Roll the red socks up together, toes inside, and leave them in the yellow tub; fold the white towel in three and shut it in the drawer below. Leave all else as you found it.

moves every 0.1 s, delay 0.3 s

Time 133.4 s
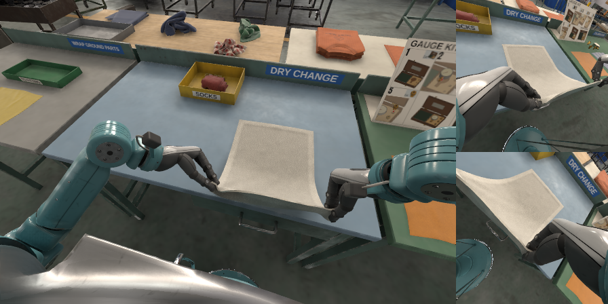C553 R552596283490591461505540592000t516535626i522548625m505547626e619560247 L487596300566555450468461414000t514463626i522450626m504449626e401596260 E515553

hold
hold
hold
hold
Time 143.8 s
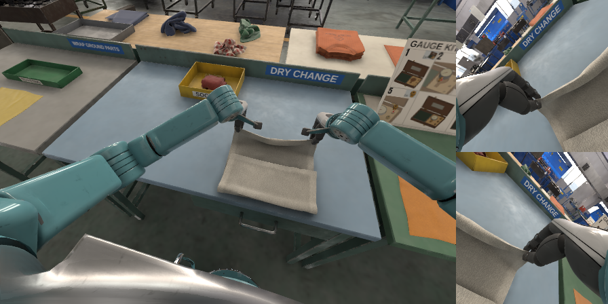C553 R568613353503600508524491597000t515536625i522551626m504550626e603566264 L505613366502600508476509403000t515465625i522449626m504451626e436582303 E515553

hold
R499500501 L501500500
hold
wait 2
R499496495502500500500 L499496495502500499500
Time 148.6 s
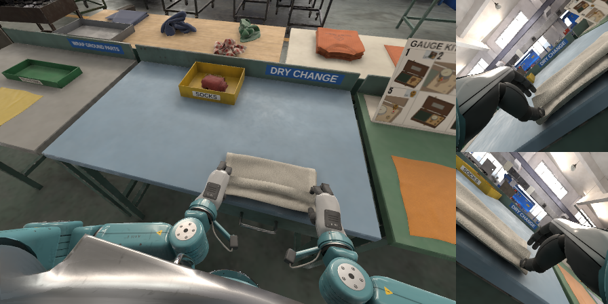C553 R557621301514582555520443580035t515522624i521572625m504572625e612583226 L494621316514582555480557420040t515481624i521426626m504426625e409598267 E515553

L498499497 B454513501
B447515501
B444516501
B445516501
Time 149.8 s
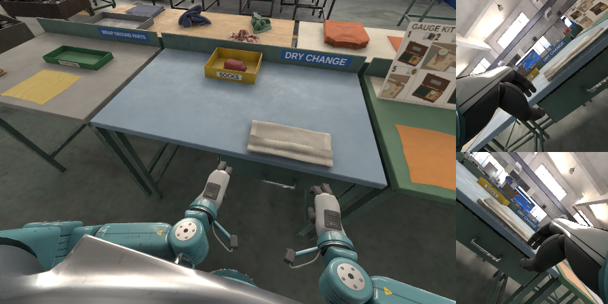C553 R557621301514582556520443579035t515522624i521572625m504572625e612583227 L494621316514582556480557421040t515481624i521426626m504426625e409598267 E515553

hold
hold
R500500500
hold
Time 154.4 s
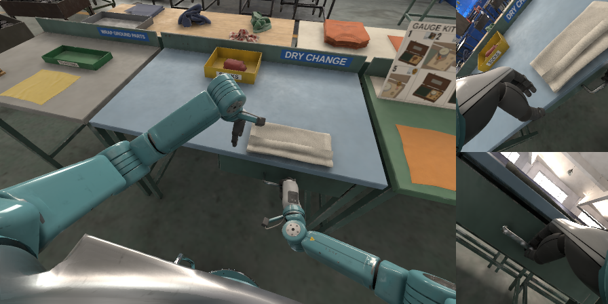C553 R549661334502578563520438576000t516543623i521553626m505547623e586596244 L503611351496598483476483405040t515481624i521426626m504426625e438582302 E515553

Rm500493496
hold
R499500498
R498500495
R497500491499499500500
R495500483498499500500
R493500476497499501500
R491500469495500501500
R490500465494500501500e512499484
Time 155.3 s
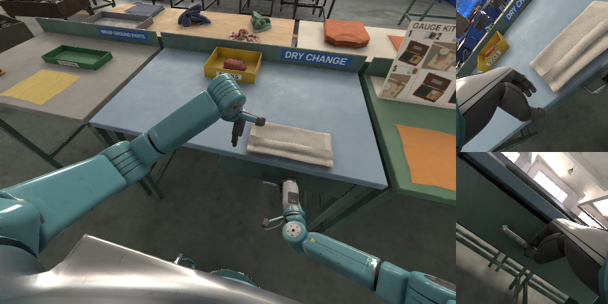C553 R548661332501578562520439577000t516544623i521553626m505546623e586596243 L503611351496598483476482405040t515481624i521426626m504426625e438582302 E515553

R489500463493499502500e512498484
R489500462493499502500e511499483
R489500461493499502500e510500483
R489500461493500502500
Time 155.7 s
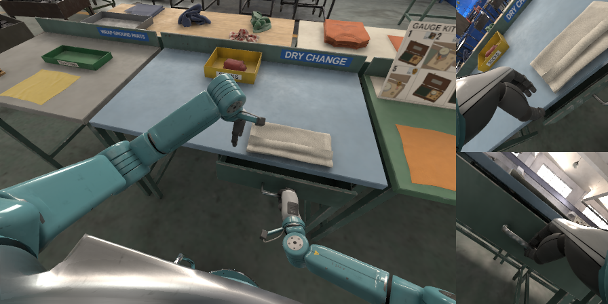C553 R546661321500583556521445581000t516544623i521553626m505546623e590596238 L503611351496598483476482405040t515481624i521426626m504426625e438582302 E515553

R489499462493500501500t503529484i497472486
R489499462493499501500
R489499462493499502500
R489499461492499502500e506498486
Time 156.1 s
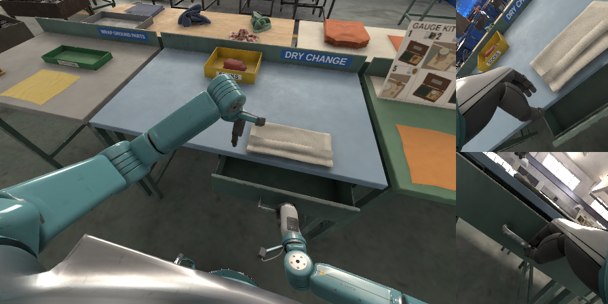C553 R542661306498588548523454586000t516544623i521553626m505545623e594596231 L503611351496598483476482405040t515481624i521426626m504426625e438582302 E515553

R489499462492499502500e505498487
R489499462493500502500e504499486
R489499462493500502500e503500485
R489499462493499502500e502500485
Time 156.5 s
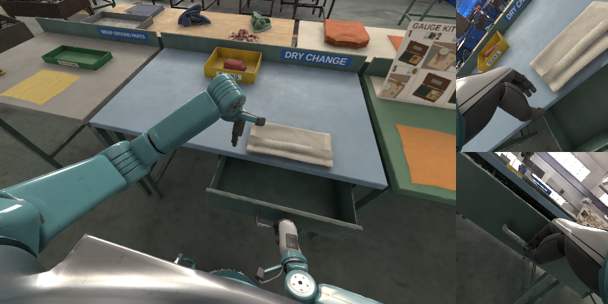C553 R539661293496591540523462589000t516544623i521553626m505545623e596596225 L503611351496598483476482405040t515481624i521426626m504426625e438582302 E515553

R489499463493499502500e502500486
R490499465493499502500
R492499472494499501500
R494499480
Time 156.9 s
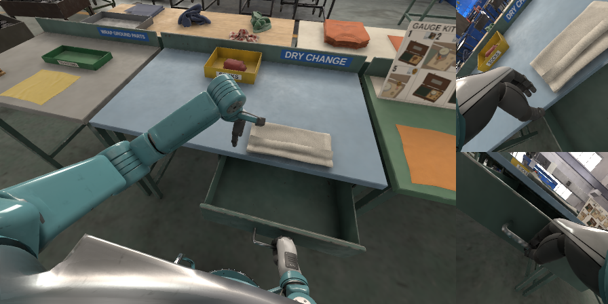C553 R535662279494595531524471593000t516544623i521553626m505545622e597596220 L503611351496598483476482405040t515481624i521426626m504426625e438582302 E515553

R496499488498500500500
Rt503528485i497471484
hold
hold
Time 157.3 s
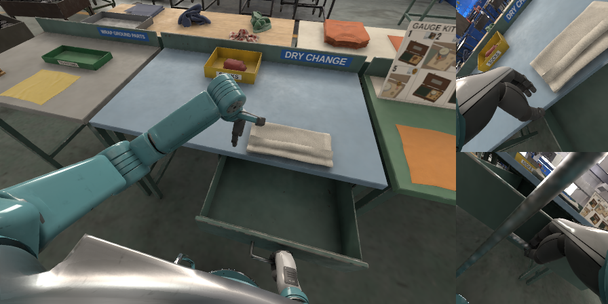C553 R532662268492597524525478594000t516544623i521553626m505545622e597596215 L503611351496598483476482405040t515481624i521426626m504426625e438582302 E515553

R499498497t501515494i498485494m500497498 L505501499
R500497497t501500500i500501500m500500501 L512501499499500500500
R502494498500499501500t500499500i501501500m500501500 L523502500497500501500
R504489498500499502500t500499500i502500500m500502500 L531503500496500501500
R508483499499499504500t499499499i501500499m500502499 L535504500496500501500
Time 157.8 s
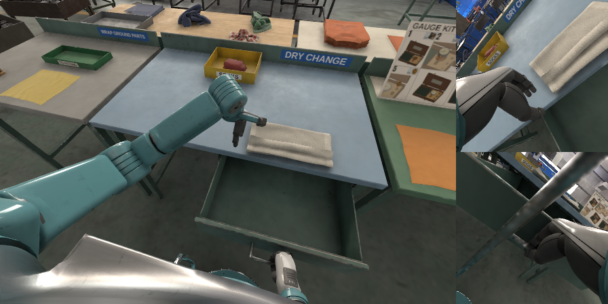C553 R532661268492597524525479595000t515543623i519553626m505545623e597596215 L505612351496598483476482405040t515481624i521426626m504426625e439582302 E515553

R512477499499499505500t499499499i500500499m500500498 L533504499497500501500
R520469498498499505500t499494499i500508498m500509499e529475497 L526503499498500501500
R528463497497500504500t499488499i500515498m500512498e535468496 L517502499498500500500
R536462498496500502500t499481500i500517499m500521499e537461494 L508501500
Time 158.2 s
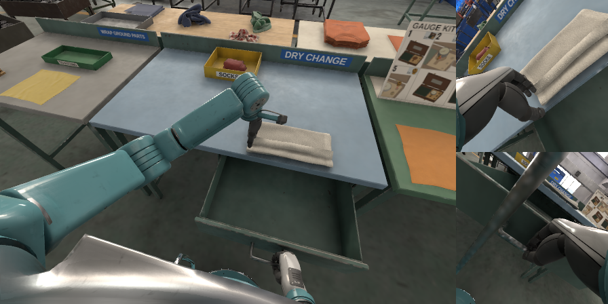C553 R534658267488597521524482595006t516535625i521558627m505555627e600594214 L517613351494597477476476406040t515481624i521426626m504426625e451579304 E515553

R540462503496500501500t500487501i500511500m499521499e536456494
R538465511495500501500t500494501m499523499 L500500501
R532469520495500500500i500501500m499514500
R524473533496500499500m500501502
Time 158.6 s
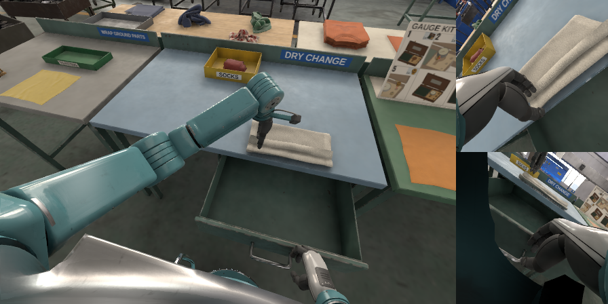C553 R546643265483597517524488596031t515522624i521573625m505563623e614582213 L524614351494596475476474406040t515481624i521426626m504426625e459576304 E515553

R519477543496500499500m500494502
R518479548495501498500m500493502
R518480550495501498500e503490531
R516481550495500498500e501490533
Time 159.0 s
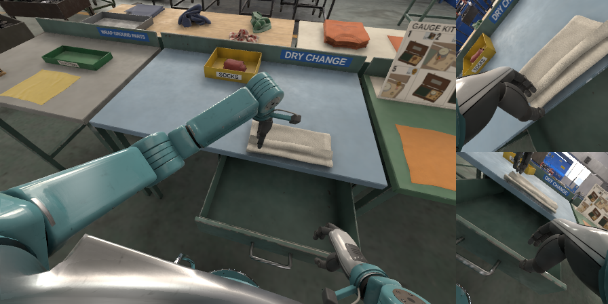C553 R558631276483598511524494597043t515519625i521575625m504580624e624567214 L524614351494597475476474406040t515481624i521426626m504426625e459576304 E515553

R515483551494500498500e498492535
R514485552492500498500
R513488554490500498500
R512489555490499498500
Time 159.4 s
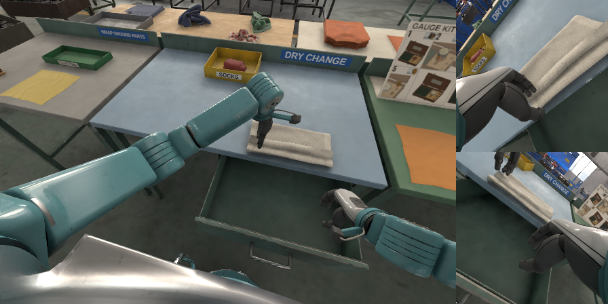C553 R565623297486599503524500597041t515519625i521575625m504574625e625563226 L524614351494597475476474406040t515481624i521426626m504426625e459576304 E515553

R512489554489499497500
R511490552489499497500
R510491548490500498500e477489543
R509493537493500498500
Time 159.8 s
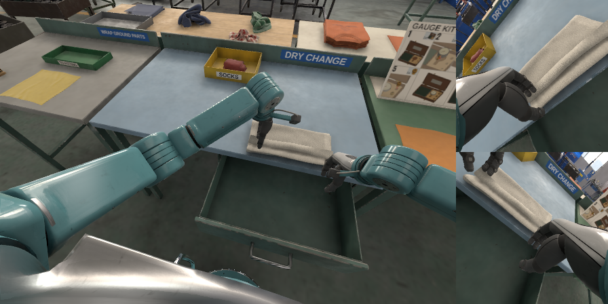C553 R570618319490599489524513596041t515519625i521575625m504574625e620561244 L524614351494597475476474406040t515481624i521426626m504426625e459576304 E515553

R507495524496500498500
R504499511
R501500504
hold
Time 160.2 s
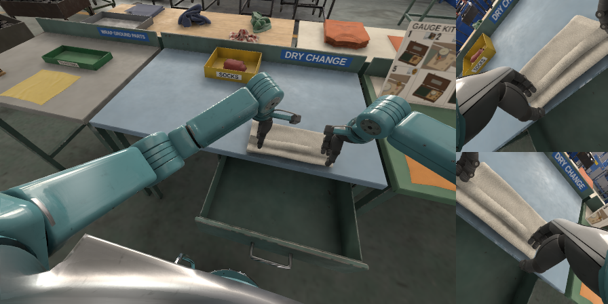C553 R574614337493597476524525594041t515519625i521575625m504574625e611557261 L524614351494597475476474406040t515481624i521426626m504426625e459576304 E515553

R500500500500500500500
hold
hold
hold
hold
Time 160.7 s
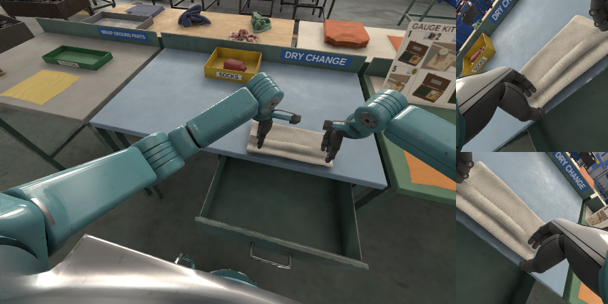C553 R574614339494597475524526594041t515519625i521575625m504574625e609557264 L524614351494597475476474406040t515481624i521426626m504426625e459576304 E515553

hold
R501501499
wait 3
R503502511498500501500 L503503510498500501500
R506506521496500501500 L506507520496500501500e514479509
R507511527494500501500 L508511525494500501500e519470512
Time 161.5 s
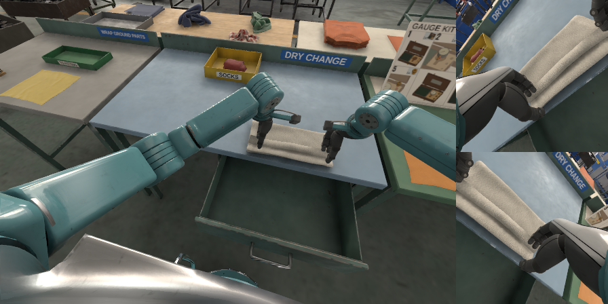C553 R575614338494597475524526594041t515519625i521575625m504574625e609557264 L524614351494597475476474406040t515481624i521426626m504426625e459576304 E515553

R507514525495500501500 L506515524495500502500e522468509
R504516515497500501500 L503515514497500501500e516479504
R501516503 L500515503e503494501
R498513494 L498513495e493505501
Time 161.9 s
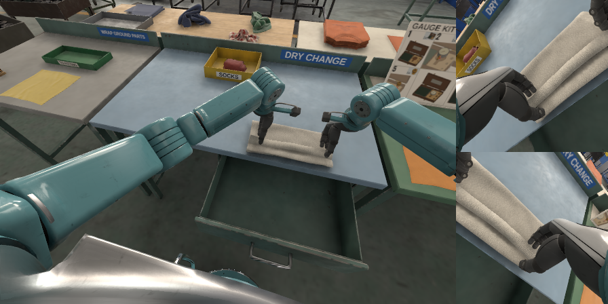C553 R577617347492595468523533592041t515519625i521575625m504574625e603556270 L526617359492594468477467408040t515481624i521426626m504426625e464568307 E515553

R497508490 L497510491e488508501
R497504487 L496505488e484508502
R496502484 L496502485
R495501482i500499501 L495501484
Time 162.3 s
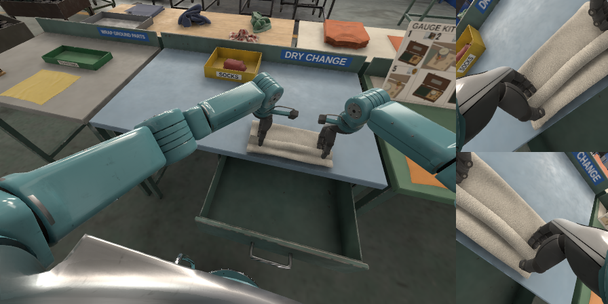C553 R577623348492594467523534591041t515519625i521575625m504574625e598558273 L526623360492594467477466409040t515481624i521426626m504426625e467563308 E515553

R496500483 L495500485
R496499483 L495498484
R495497482i500499500m500501500 L496497483
R495494481 L495495482
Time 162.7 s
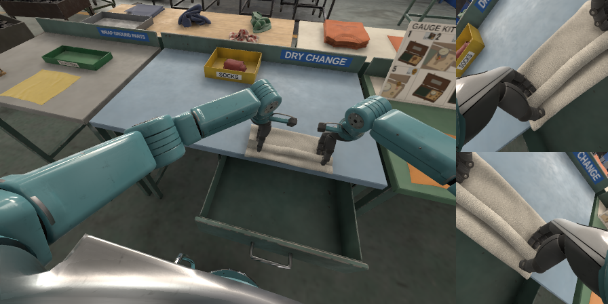C553 R575623341492594467523534591041t515519625i521575626m504574625e603560268 L524623354492594467477466409040t515481624i521426626m504426625e461567309 E515553

R495493481 L495493481
R495494482 L495493481
R495495481 L495495482
R495498481m500499500 L494498481
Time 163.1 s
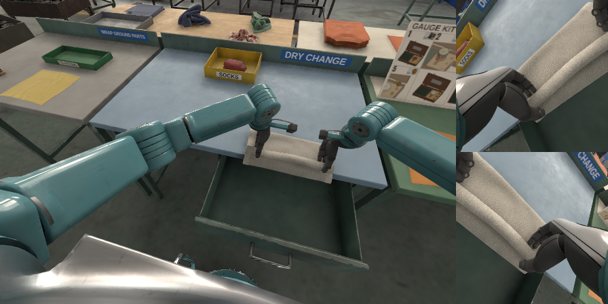C553 R573622333492594467523534591040t515519625i521574626m504575625e607560264 L522622347492594467477466409040t515481624i521426626m504426625e455571309 E515553

R495501480e509498490 L494501480
R494503480 L495503479
R495503480 L495504480e491506497
R495504484 L496504484e492504498
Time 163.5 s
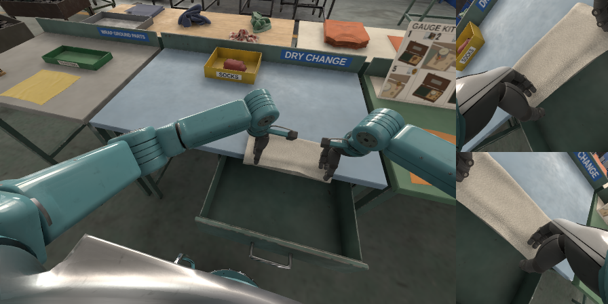C553 R571620325492594467523534591040t515519625i521574626m504575625e612560259 L520620339492594467477466409040t515481624i521426626m504426625e450574308 E515553

R497504488 L497504488
R498503494
hold
hold
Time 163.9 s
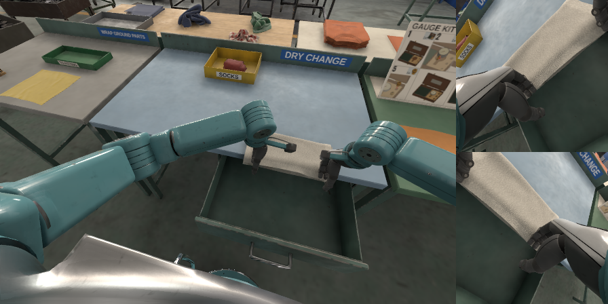C553 R569622318492594467523534591040t515519625i521574626m504574625e615560255 L519622331492594467477466409040t515481624i521426626m504426625e446577306 E515553

L500500500
hold
R500500500501500500500t500497500i500503500m500503500 L500500500501500500500t500503500i500496500m500496500
R500500500503500499500t500492500i500509500m500509500 L500500500503500499500t500509500i500491500m500491500
R500501500506500498500t500488500i500512500m500512500 L500501500506500498500t500512500i500488500m500488500
R500503500510500497500 L499503499511500497500t500509500
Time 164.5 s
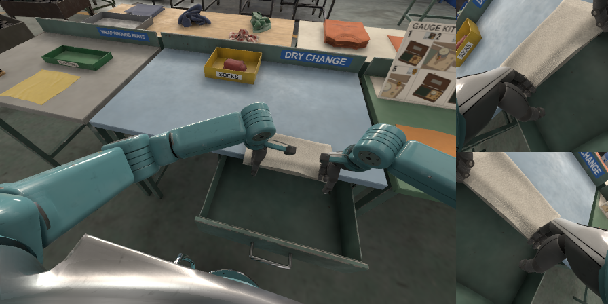C553 R569622317492594467523534591040t515519625i521574626m504574625e615560254 L518622330492594467477466409040t515481624i521426626m504426625e446577306 E515553

R500504499514500496500 L500504499514500496500
R500504499516500496500 L500504499516500496500
R500504499517500496500 L500504499517500496500
R500504499518500495500 L500504499517500495500
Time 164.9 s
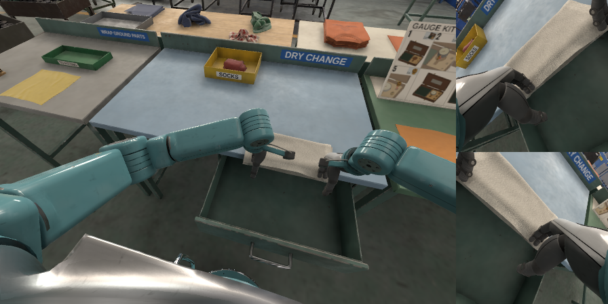C553 R569623317494597475524525594061t515509625i521585626m504585626e616561252 L518623330494597476476475406062t515492624i521414626m504414625e443579305 E515553

R500505499518500495500 L500505500517500495500
R500505500517500495500 L500505500517500495500
R500505500517500495500 L499505499517500495500e492506493
R499505500518500495500 L500505499518500495500
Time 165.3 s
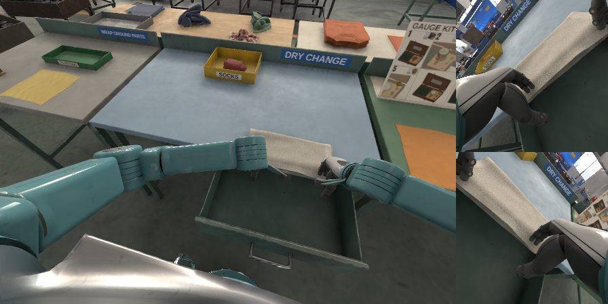C553 R569624318500600500525500597065t515507625i521586626m504586625e618565245 L518624331500600500476500403065t515493624i521413626m504413625e439583302 E515553

R500505500518500496500 L500506499518500496500
R500506500517500496500e497512489 L500506500517500496500
R501506500517500495500e495512491 L500506500517500495500
R500505500518500495500e493514491 L500506500517500495500
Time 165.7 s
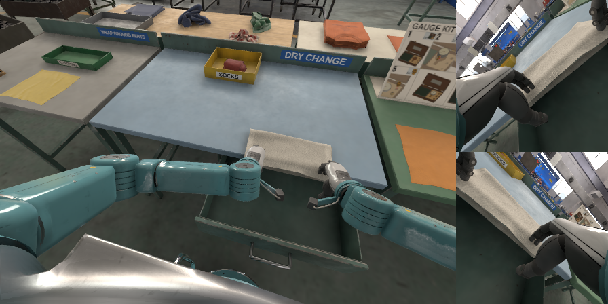C553 R570627318507597525524474594065t515507625i521586626m504586625e617570239 L519626332507596525476526406065t515493624i521413626m504413625e436586299 E515553

R500505500518500495500 L500506500518500495500
R500506500518500495500 L500506500518500495500
R500506500517500495500 L500506500517500496500
R500506500517500495500 L500506500516500496500e507505493
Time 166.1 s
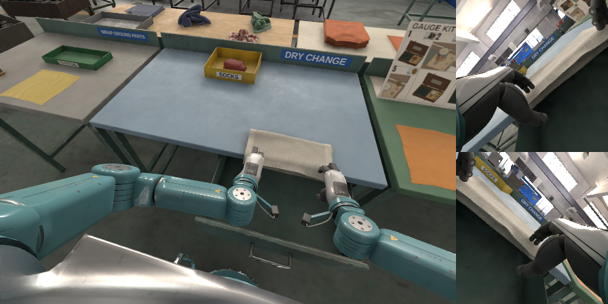C553 R570628319512587549522450584065t515507625i521586626m504586625e615576234 L519628332513586549479550416065t515493624i521413626m504413625e435590294 E515553

R500505501515500496500 L500506500515500496500e507504495
R499504500511499497500 L500504500511500497500
R500503500507500498500 L500503500507500498500
hold
